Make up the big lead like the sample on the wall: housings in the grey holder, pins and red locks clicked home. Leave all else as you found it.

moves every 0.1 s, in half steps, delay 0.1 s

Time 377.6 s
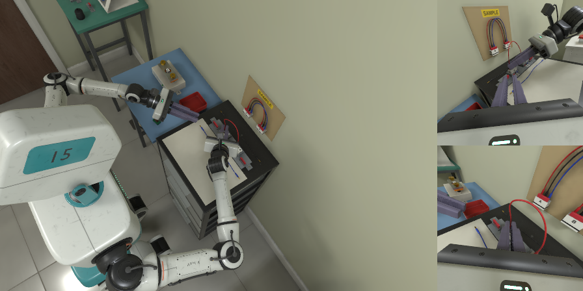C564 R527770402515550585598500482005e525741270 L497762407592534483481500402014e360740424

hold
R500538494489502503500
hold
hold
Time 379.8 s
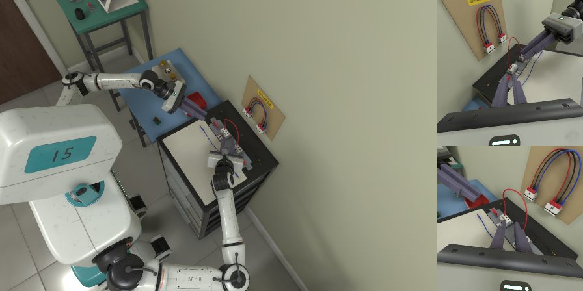C564 R531766382513552584599500484023e528735250 L506761408579555475469502405014e379742427

R528484406495492503500 L531494508512516529500
R527484414496494501500e485464422 L533496508510516528500
R521488435496496501500e486470439 L537500508509518524500
R513492458497496501500 L546508508507522517503
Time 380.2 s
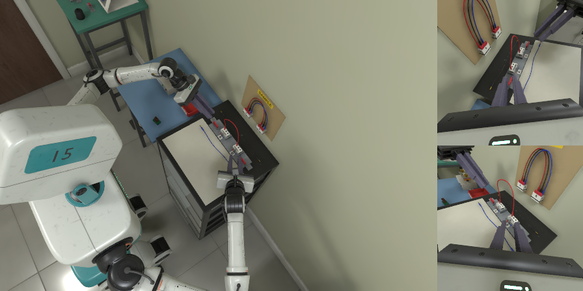C564 R537762361509555583599500489023e526728230 L513760410562573471456501410014e401737428

R507498479 L556520507506528508500
L564528504503530503500
L565534502502528501500
L559536498500524500500
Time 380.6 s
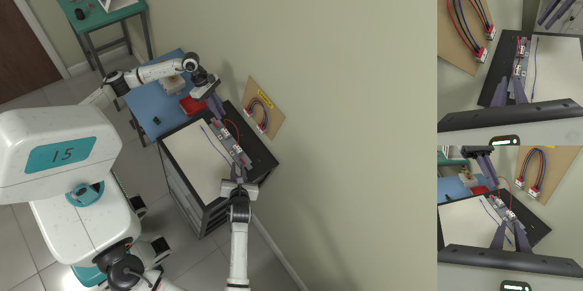C564 R539761355508556583600501491023e524725225 L525763411548579462438500421017e422732422

L549538490501516498500
L538536485503508499500
L525530489
L515520492
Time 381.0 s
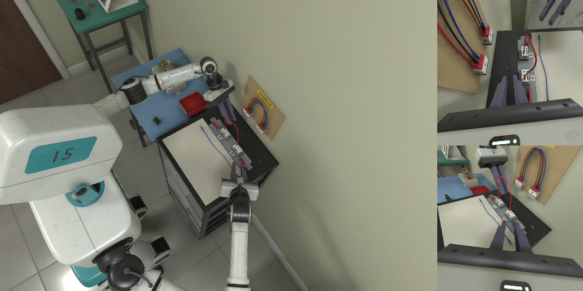C564 R539762355508556583600501491023e524725225 L535771408542579455427500431017e438728411

L506512495
L503504499
hold
hold
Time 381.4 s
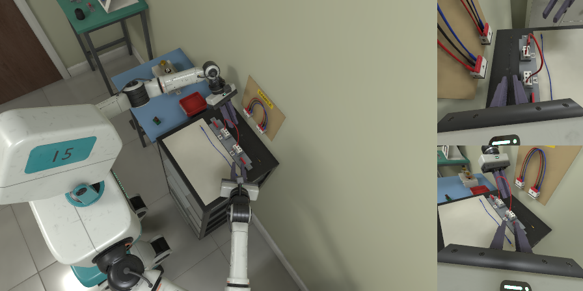C564 R539762355508556583600501491023e524725225 L537774407542579456428500431017e439729410

L503504497
L506512495
L507522492
L507526492
